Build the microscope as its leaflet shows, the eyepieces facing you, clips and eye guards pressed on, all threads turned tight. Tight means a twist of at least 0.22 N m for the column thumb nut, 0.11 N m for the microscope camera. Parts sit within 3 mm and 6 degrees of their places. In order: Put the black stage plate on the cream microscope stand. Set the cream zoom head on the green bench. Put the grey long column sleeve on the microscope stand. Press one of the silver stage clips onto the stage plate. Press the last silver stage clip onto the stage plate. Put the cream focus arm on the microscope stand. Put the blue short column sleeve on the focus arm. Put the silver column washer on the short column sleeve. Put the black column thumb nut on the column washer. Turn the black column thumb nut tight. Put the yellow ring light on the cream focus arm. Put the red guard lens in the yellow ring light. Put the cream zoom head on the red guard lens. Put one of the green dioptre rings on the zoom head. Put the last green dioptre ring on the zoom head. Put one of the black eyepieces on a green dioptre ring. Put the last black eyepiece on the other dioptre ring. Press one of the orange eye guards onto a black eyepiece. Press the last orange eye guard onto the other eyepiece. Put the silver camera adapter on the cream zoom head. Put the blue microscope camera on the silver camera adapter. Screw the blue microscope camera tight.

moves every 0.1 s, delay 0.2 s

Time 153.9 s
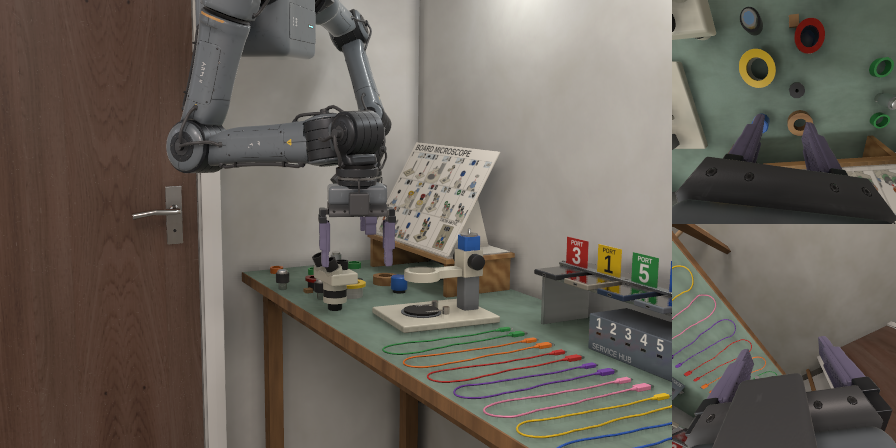C509 R514573594500600500400500493094e441527646 L525597796500600500483500599054e514464838

L489538507
L493529505
L497521502
L499511500
L500503500
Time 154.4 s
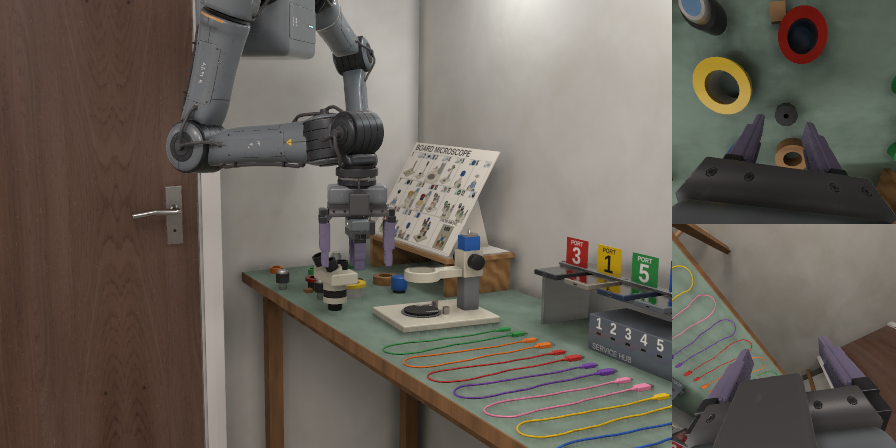C509 R514573594500600500400500493094e441527646 L518620801500600500483500599054e516480832

hold
hold
L499508501500499500500
L499516502e505512492
L499516500
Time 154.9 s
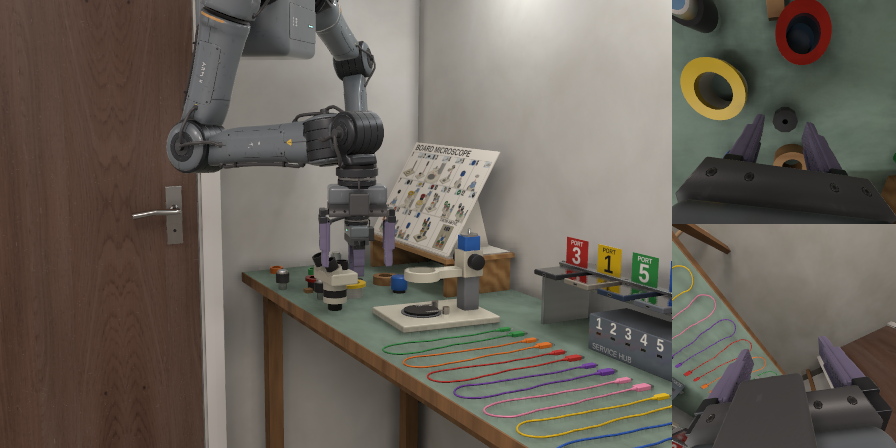C509 R514573594500600500400500493094e441527646 L518623801500600500483500599054e516483831

L501512499
L500507500
hold
hold
hold
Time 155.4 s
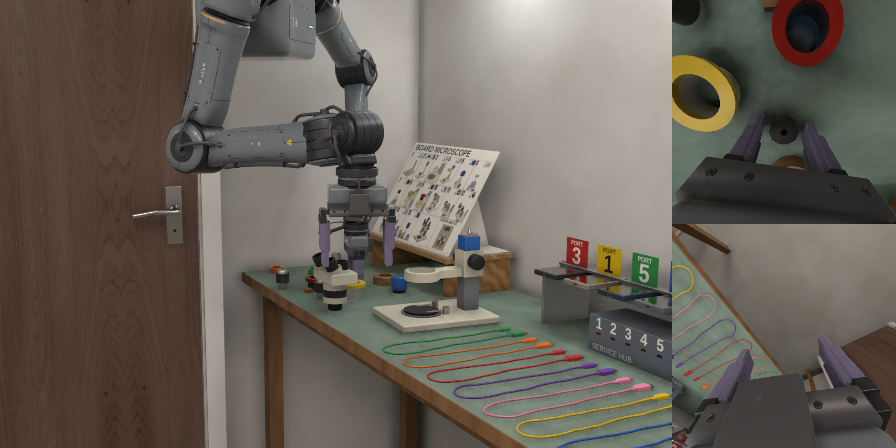C509 R514573594500600500400500493094e441527646 L518630801500600500483500598054e518488827

L500500500500500500460
L500500500500500500460
L500500500500500500460
L500500500500500500460
L500500500500500500463
hold
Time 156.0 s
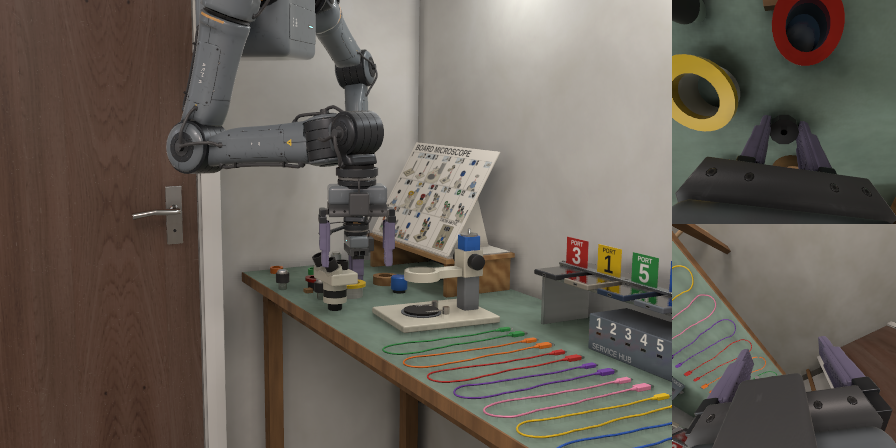C509 R514573594500600500400500493094e441527646 L518630801500600500483500598037e518488827

L500498500
L501488500
L505476499
L515468494
L526466486500501500500
L535468481
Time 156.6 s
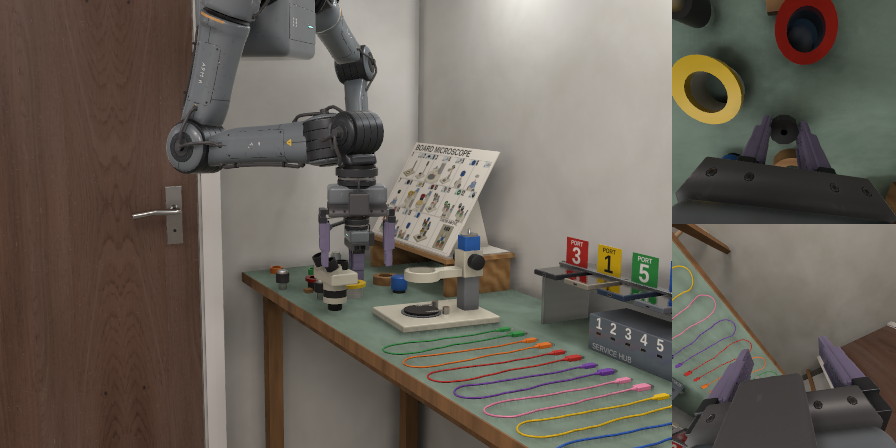C509 R514573594500600500400500493094e441527646 L519624801500600500483500598037e517484830

L539471479500501501500
L541473478
L541475476500501500500e517495494
L540475474500502500500
L539475472
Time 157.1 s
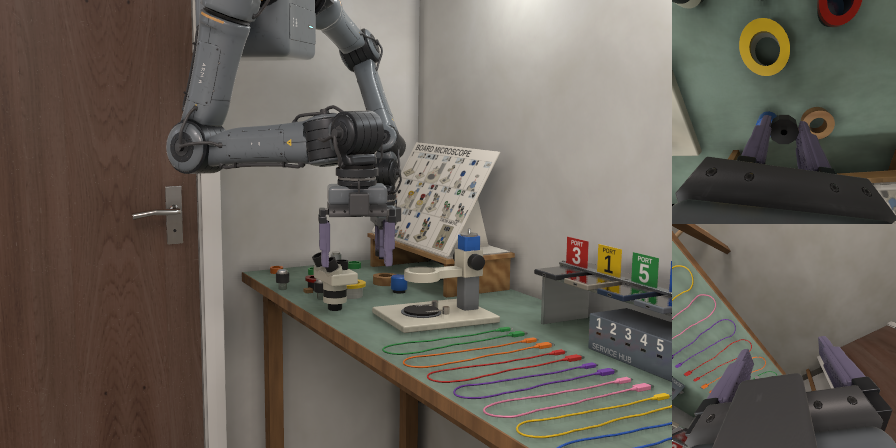C509 R514573594500600500400500493094e441528646 L537607791500600500484500599037e521475832

L536475469501501500500
L534475467501501500500
L532475465500502500500
L530474463
L527474460500501500500
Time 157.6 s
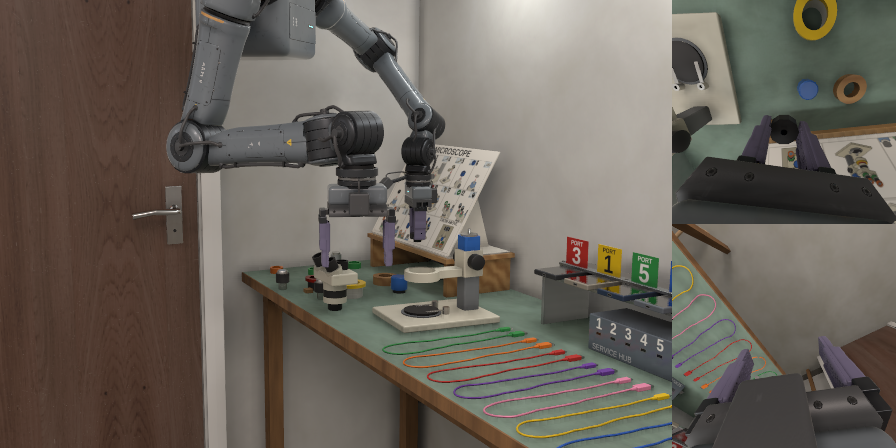C509 R514573594500600500400500493094e441527646 L558593774500600500487500599037e532476826

L524475458500501500500e529502474
L522476457500501501500
L521476457500502501500
L518478456
L517482457
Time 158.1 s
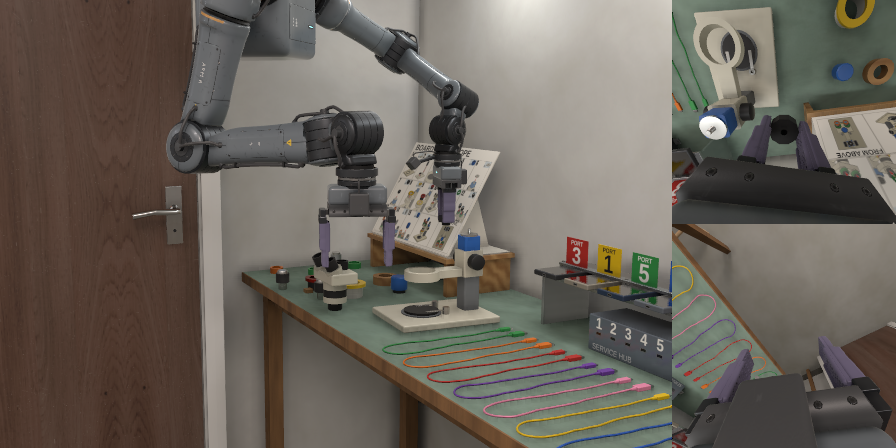C509 R514573594500600500400500493094e441527646 L573579752500600500489500599037e547477813

L515493463
L512504471
L506513484500501499500
L502515495
L499510500
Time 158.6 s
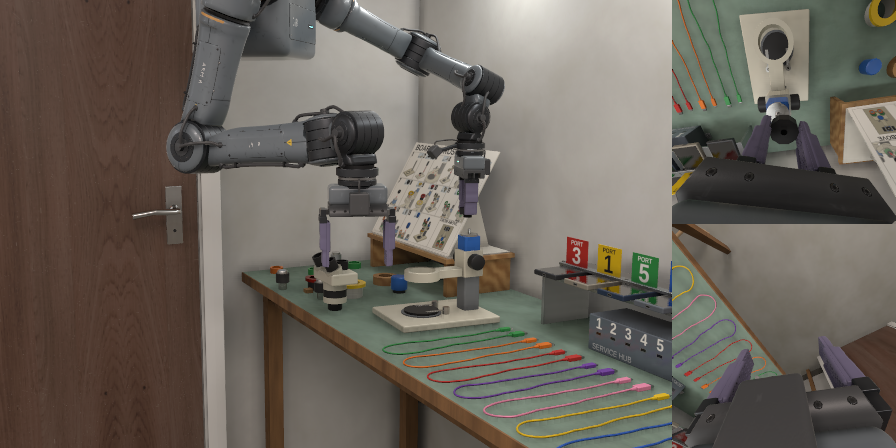C509 R514573594500600500400500493094e441527646 L581573731499600500490500600037e558480795

L500503501
hold
hold
L500500500
L500501500
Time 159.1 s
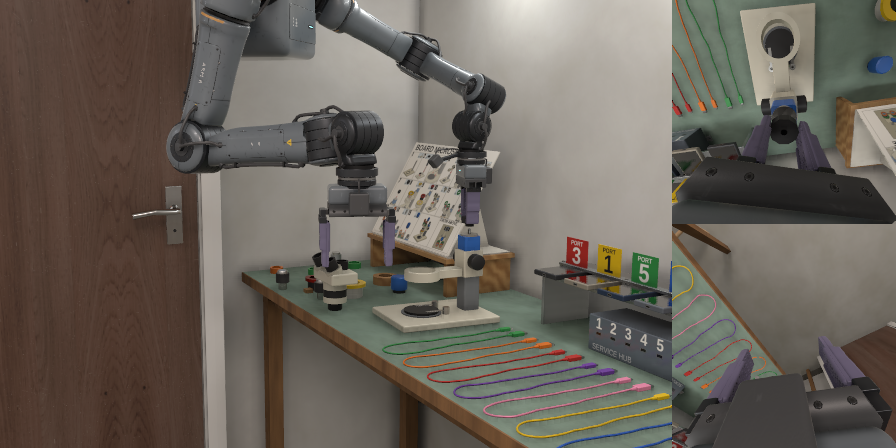C509 R514573594500600500400500493094e441527646 L582577730500600500491500600037e558482793

L500502500
L500503500
L500503500
L500503500
L500503500
L499503500
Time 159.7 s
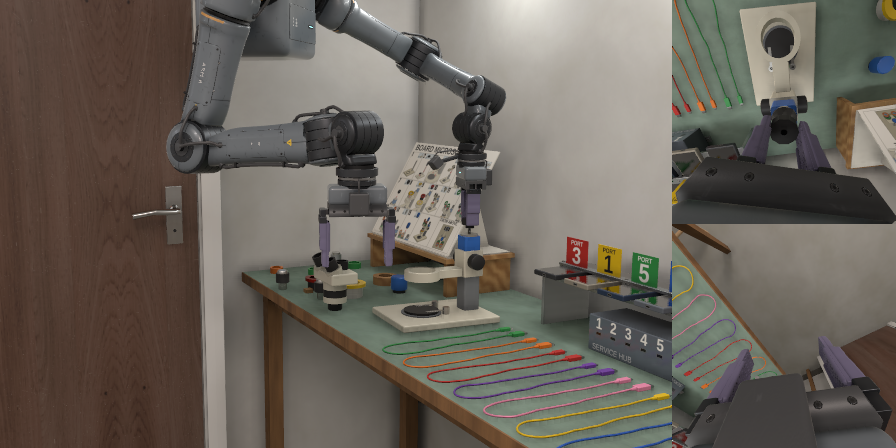C509 R514573594500600500400500493094e441527646 L582578730500600500491500600037e557483793

L500504501
L500504500
L500503500
hold
hold
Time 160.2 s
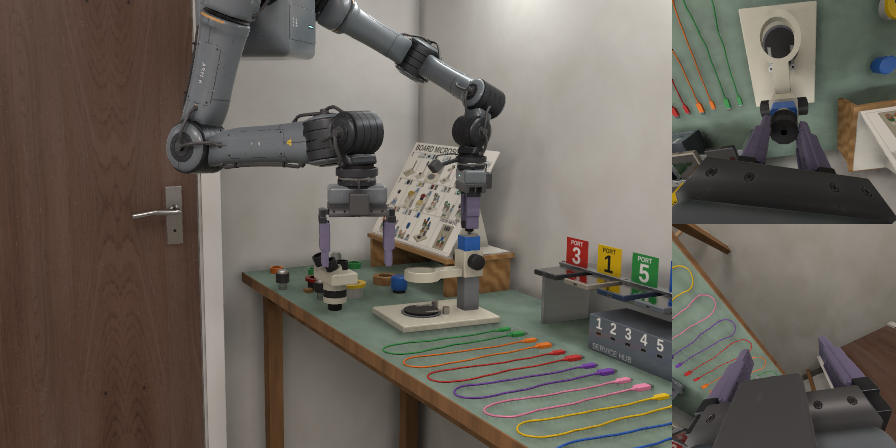C509 R514573594500600500400500493094e441527646 L582580730500600500491500600037e557483793

L500501500500523500500e504493498
L500501500500546500500
L500501500500554500500
L500501500500554500500
L500501500500554500500e508488496
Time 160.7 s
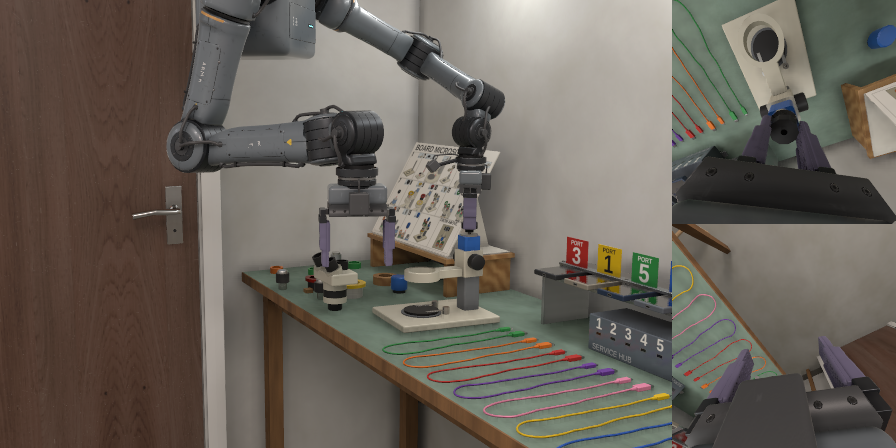C509 R514573594500600500400500493094e441527646 L582580730500600500526500597037e558481792

L500501500500554500500
L500501500500554500500
L500501500500554500500
L500501500500554500500e507488494
L500501500500555500500
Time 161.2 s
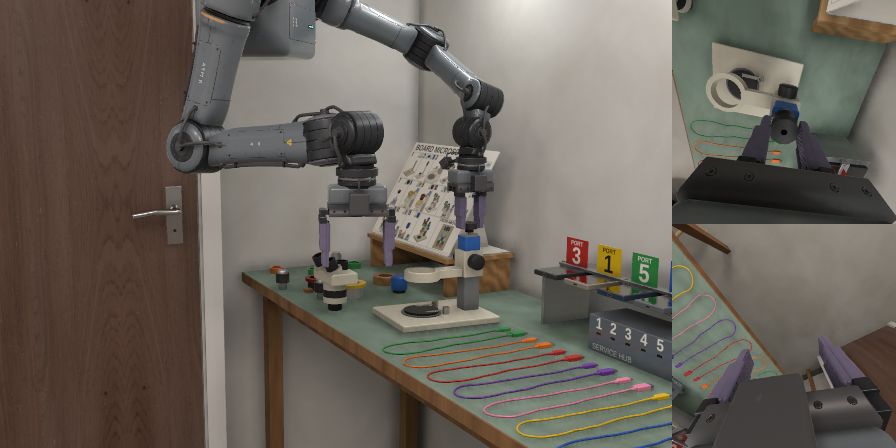C509 R514573594500600500400500493094e441527646 L582580730500600500596500528037e562475791

L500501500500555500500
L500501500500554499500
L500501500500554500500e506487494
L500501500500554500500
L500501500500554500500
